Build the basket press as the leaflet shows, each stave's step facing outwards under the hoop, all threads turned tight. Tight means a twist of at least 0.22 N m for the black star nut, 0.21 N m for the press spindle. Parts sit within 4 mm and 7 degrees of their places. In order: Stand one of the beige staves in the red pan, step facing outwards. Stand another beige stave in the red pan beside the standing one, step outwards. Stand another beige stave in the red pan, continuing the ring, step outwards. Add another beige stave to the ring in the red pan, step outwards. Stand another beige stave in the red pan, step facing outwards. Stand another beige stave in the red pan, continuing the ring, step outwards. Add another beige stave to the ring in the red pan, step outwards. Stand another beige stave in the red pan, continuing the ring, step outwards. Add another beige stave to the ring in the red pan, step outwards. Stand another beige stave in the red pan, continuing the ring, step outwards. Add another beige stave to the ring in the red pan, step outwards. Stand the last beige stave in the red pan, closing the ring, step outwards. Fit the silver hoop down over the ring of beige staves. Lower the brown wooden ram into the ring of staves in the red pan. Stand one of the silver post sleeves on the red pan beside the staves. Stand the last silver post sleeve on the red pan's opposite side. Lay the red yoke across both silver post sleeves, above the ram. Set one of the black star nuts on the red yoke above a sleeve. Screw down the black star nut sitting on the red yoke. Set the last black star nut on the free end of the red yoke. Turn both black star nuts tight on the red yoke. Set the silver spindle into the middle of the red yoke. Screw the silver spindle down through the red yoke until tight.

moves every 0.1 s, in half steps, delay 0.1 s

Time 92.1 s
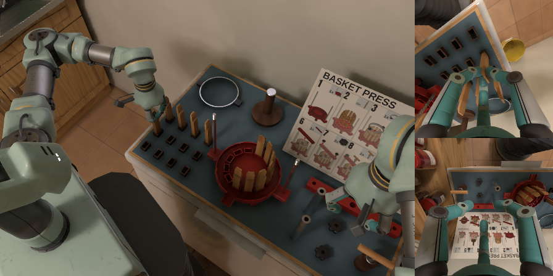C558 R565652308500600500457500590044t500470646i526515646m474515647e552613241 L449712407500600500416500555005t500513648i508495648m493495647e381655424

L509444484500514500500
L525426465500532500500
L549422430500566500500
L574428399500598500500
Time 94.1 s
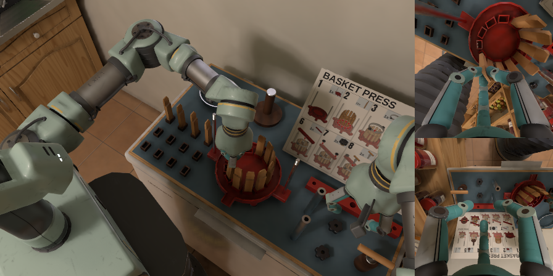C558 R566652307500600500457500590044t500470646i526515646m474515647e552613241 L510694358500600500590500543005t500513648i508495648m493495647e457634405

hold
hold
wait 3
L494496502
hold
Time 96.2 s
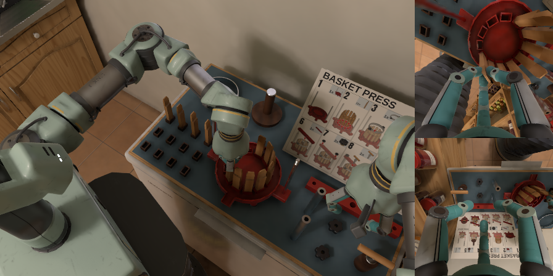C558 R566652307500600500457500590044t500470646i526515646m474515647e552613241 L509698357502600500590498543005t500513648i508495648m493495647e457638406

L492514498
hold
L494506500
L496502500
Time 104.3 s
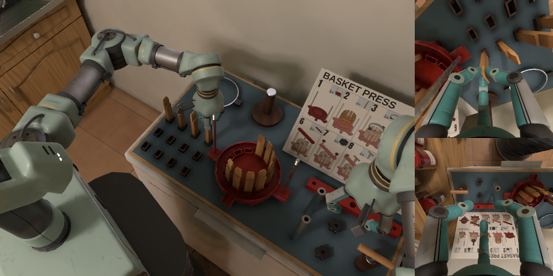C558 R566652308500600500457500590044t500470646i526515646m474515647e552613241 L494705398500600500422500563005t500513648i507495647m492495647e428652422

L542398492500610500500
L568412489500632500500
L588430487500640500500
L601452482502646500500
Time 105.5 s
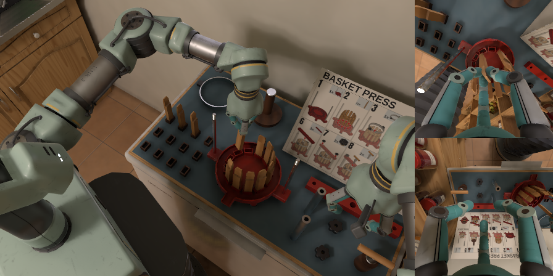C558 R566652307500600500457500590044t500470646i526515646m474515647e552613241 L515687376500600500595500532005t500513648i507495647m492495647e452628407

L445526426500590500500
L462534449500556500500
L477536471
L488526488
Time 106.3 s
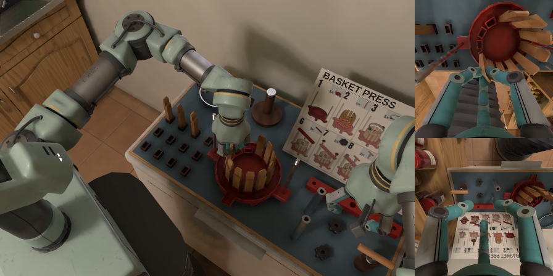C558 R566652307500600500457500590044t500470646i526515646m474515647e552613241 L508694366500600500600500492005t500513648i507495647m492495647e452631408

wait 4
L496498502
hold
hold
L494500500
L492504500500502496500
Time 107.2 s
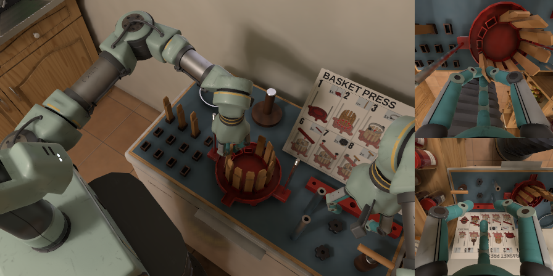C558 R566652307500600500457500590044t500470646i526515646m474515647e552613241 L508694366500600500600500492005t500513648i507495647m492495647e452631408

L490506500500502494500
L490510502500502494500
L492510502
L494512502
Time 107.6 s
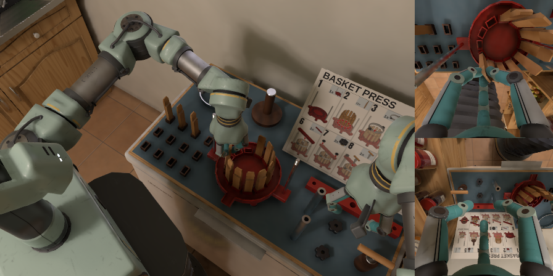C558 R566652307500600500457500590044t500470646i526515646m474515647e552613241 L507695366502600500600498492005t500513648i507495647m492495647e451632409

L494512500
L494514500
L492514500500500502500
L492514500500500504500
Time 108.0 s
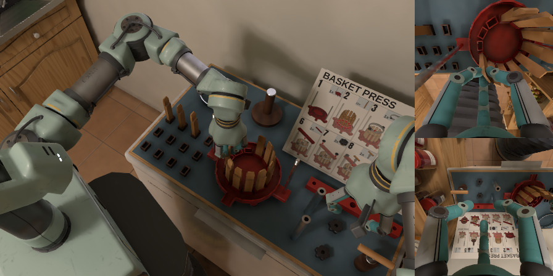C558 R566652307500600500457500590044t500470646i526515646m474515647e552613241 L507698366503600500600497491005t500513648i507495647m492495647e450634410

L492512500
L492512500500500504500
L492510500
hold
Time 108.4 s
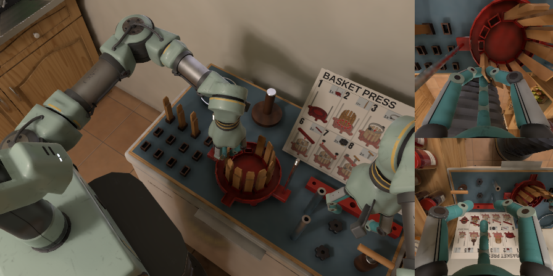C558 R566652307500600500457500590044t500470646i526515646m474515647e552613241 L506700366501600500600499491005t500513648i507495647m492495647e451635410

hold
hold
Lt500504499i504498500m496498500
Lt500505499
Lt500505499i504498500m496498500
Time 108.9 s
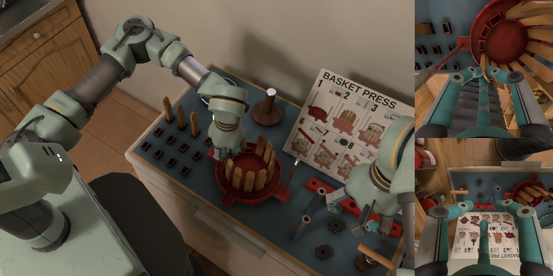C558 R566652307500600500457500590044t500470646i526515646m474515647e552613241 L506701366500600500600500491008t500515647i508494647m492494647e450636410

Lt500506499i504498500m496498500
Lt500506499
Lt500508500
Li501500500m499500500
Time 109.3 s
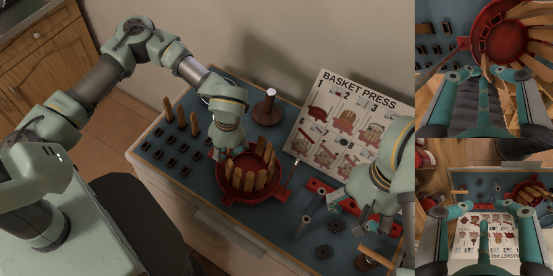C558 R566652307500600500457500590044t500470646i526515646m474515647e552613241 L506701366500600500600500491020t500524646i513492647m487492647e451636410

hold
hold
hold
L498482500
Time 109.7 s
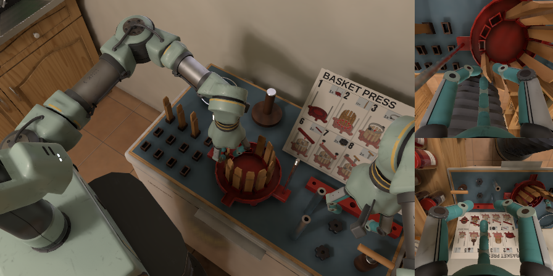C558 R566652307500600500457500590044t500470646i526515646m474515647e552613241 L506701366500600500600500491022t500527646i513492647m487492647e451636410

L498462500500496500500
L496426502500478500500
L492392504500452500500
L483364517500414500500
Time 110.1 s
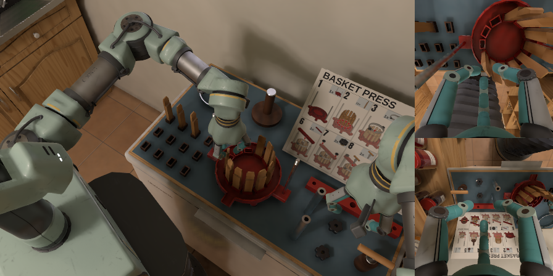C558 R566652307500600500457500590044t500470646i526515646m474515647e552613241 L506695367500600500600500497022t500527646i513492647m487492647e450633410

L471348531500380500500
L450356558500358500500
L431378583500346500500
L418424607500342500500
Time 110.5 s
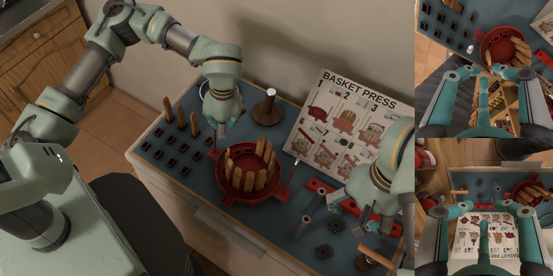C558 R566652307500600500457500590044t500470646i526515646m474515647e552613241 L502673372500600500584500555022t500527646i513492647m487492647e445622410

L413474623500340500500
L417530625500340500500
L426576619498340500500
L440612604500340500500
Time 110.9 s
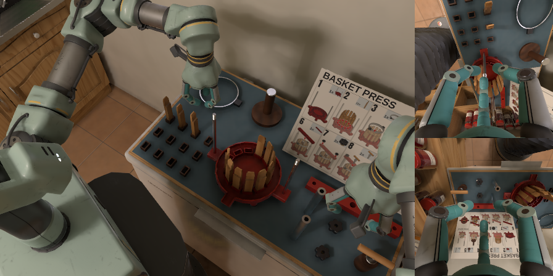C558 R566652307500600500457500590044t500470646i526515646m474515647e552613241 L489669390500600500514500599022t500527646i513492647m487492647e428621418

L453634586500342500500
L464642563500356502500
L474638543500378500500
L483614525500414500500
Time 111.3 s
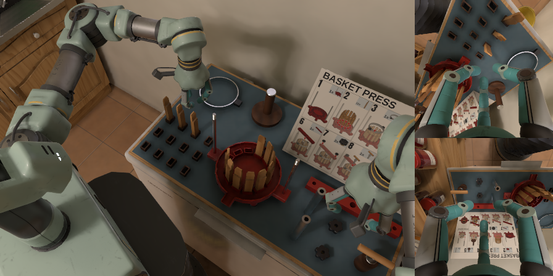C558 R566652308500600500457500590044t500470646i526515646m474515647e552613241 L483689404500600500438500579022t500527646i513492647m487492647e416637424

L490584510502448500500
L496550502
hold
hold
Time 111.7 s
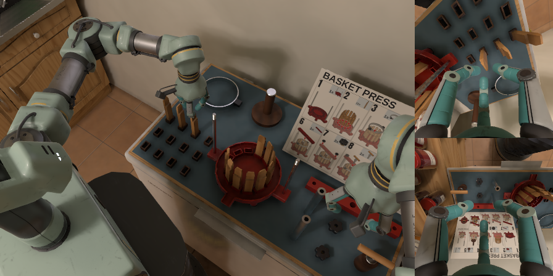C558 R565652308500600500457500590044t500470646i526515646m474515647e552613241 L481703406500600500418500557022t500527646i513492647m487492647e414648425

L498500498
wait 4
L500496498
hold
hold
L500504496
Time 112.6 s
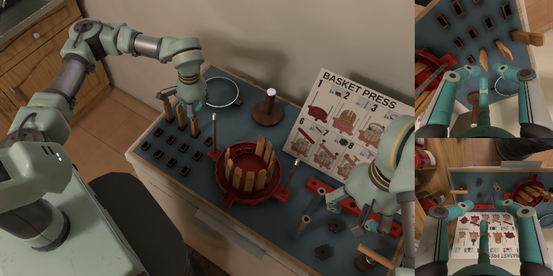C558 R566652308500600500457500590044t500470646i526515646m474515647e552613241 L481703406500600500417500556022t500527646i513492647m487492647e414649425

L502514496500498500500
L502530496
L502542496
L500544498
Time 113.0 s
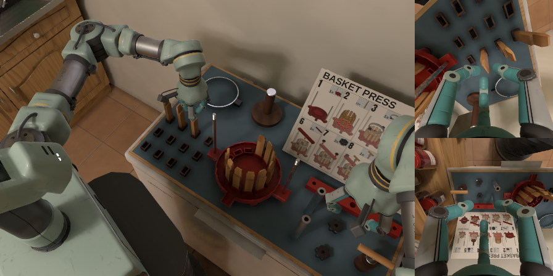C558 R566652308500600500457500590044t500470646i526515646m474515647e552613241 L482707406500600500417500556022t500527646i513492647m487492647e414651425

L498536498
L498522498
hold
hold
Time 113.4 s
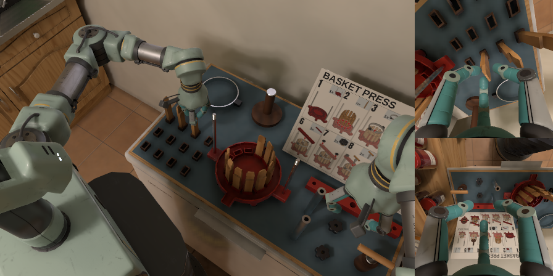C558 R566652308500600500457500590044t500470646i526515646m474515647e552613241 L482712406500600500417500556022t500527646i513492647m487492647e414654425

hold
hold
Lt500495501i496503500m504502500
Lt500492500
Lt500491499i496503500m504502500
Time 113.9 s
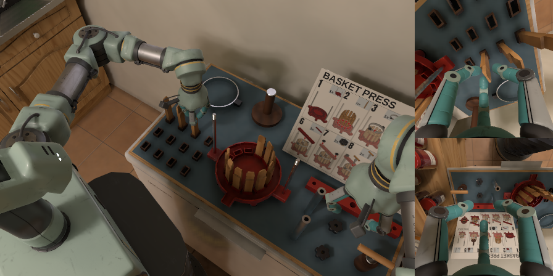C558 R566652308500600500457500590044t500470646i526515646m474515647e552613241 L482712406500600500417500556018t500524647i512493647m488493647e414654425

Lt500490498i496502500m504503500
Lt500490498m503502500
Lt500490498
Lt500490498i498502499m503502499
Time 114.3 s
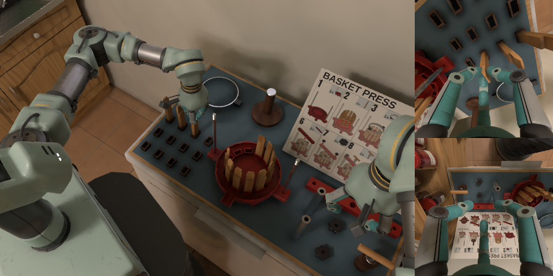C558 R566652308500600500457500590044t500470646i526515646m474515647e552613241 L482712405500600500417500556007t500514646i508494648m492494648e414654425

Lt500490497i497504498m504505498
Lt500489496i497507497m505508496
Li498509496m505510495
Li498510496m504511495
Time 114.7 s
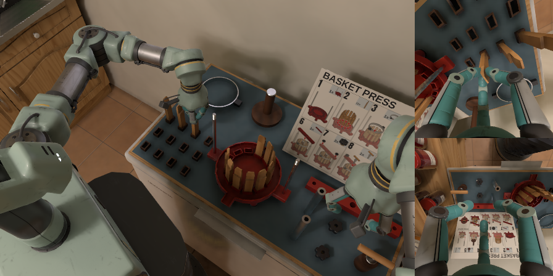C558 R566652307500600500457500590044t500470646i526515646m474515647e552613241 L482712405500600500417500556005t500511647i508493648m492493648e414654425

Li497511496m505512495
hold
hold
L498484498
L500466498500504500500
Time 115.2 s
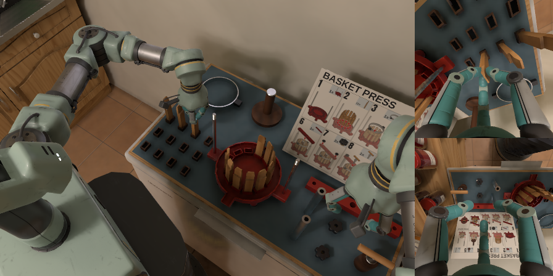C558 R566652308500600500457500590044t500470646i526515646m474515647e552613241 L482712406500600500417500556005t500512647i508495647m493494647e414654425

L508442496500532500500
L522424489500564500500
L539424481500604500500
L555434474500630500500
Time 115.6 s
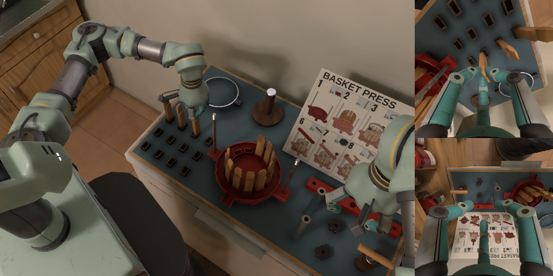C558 R565652308500600500457500590044t500470646i526515646m474515647e552613241 L483706405500600500425500566005t500513648i508495647m493495647e416650425

L567448467500648500500
L575458465500656500500
L577464461500660500500
L576468457500660500500
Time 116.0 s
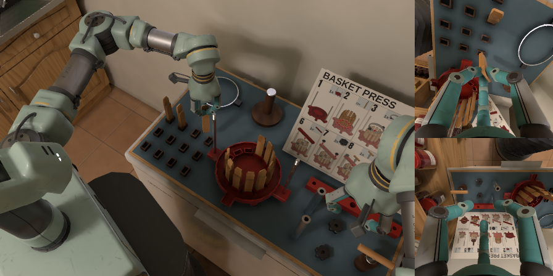C558 R566652307500600500457500590044t500470646i526515646m474515647e552613241 L493697401500600500487500599005t500513648i508495647m493495647e425640422

L570466449500660500500
L564466442500660498500
L552462434500662498500
L539460426500662498500
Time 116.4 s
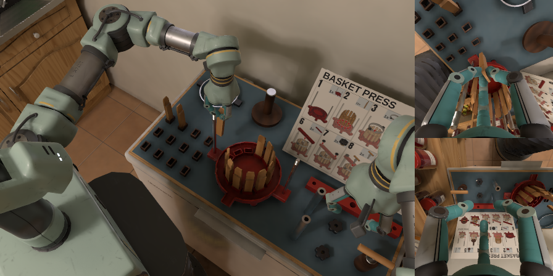C558 R566652307500600500457500590044t500470646i526515646m474515647e552613241 L506691393500600500573500568005t500513648i508495647m493495647e440630415

L527462421500662498500
L515470417500658500500
L509494422500648500500
L503522432500630500500
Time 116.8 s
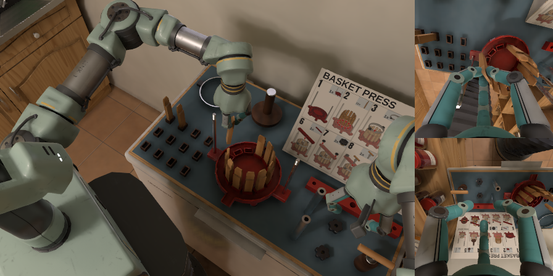C558 R566652307500600500457500590044t500470646i526515646m474515647e552613241 L510686381500600500599500490005t500513648i508495647m493495647e447624410

L500542454500590500500
L499546474500552500500
L498534490
hold
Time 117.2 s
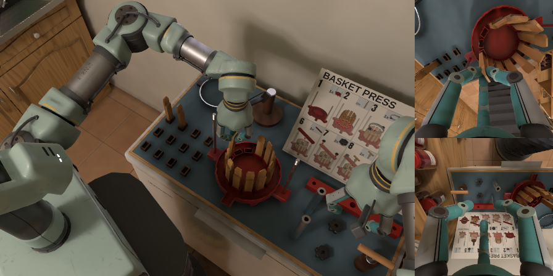C558 R566652307500600500457500590044t500470646i526515646m474515647e552613241 L511692373500600500583500445005t500513648i508495647m493495647e450626408

hold
hold
hold
hold
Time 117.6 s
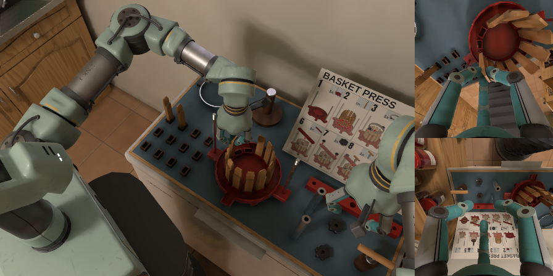C558 R566652307500600500457500590044t500470646i526515646m474515647e552613241 L511694373500600500582500443005t500513648i508495647m493495647e450627408

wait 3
L496498502
hold
hold
L494500500498500498500
L492504500
L492506502496500496500
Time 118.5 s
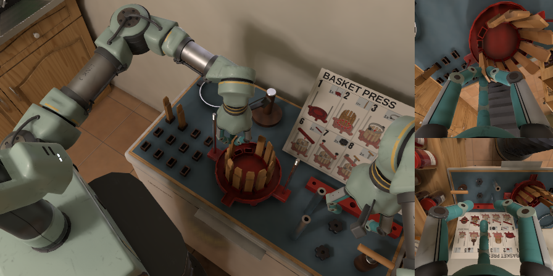C558 R566652307500600500457500590044t500470646i526515646m474515647e552613241 L511694373500600500582500443005t500513648i508495647m493495647e450627408

L490508502496500496500
L492508502496500496500
L492510500
L494512500
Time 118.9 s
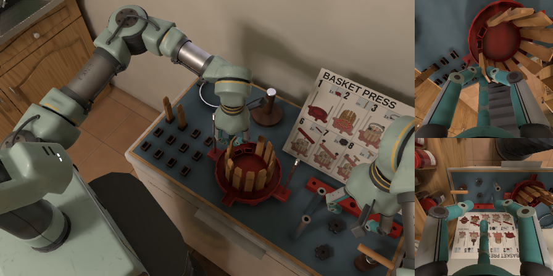C558 R566652307500600500457500590044t500470646i526515646m474515647e552613241 L510696374502600498582497443005t500513648i508495647m493495647e448629410

L496512500
L496512500
L496510502502500502500
L494510502
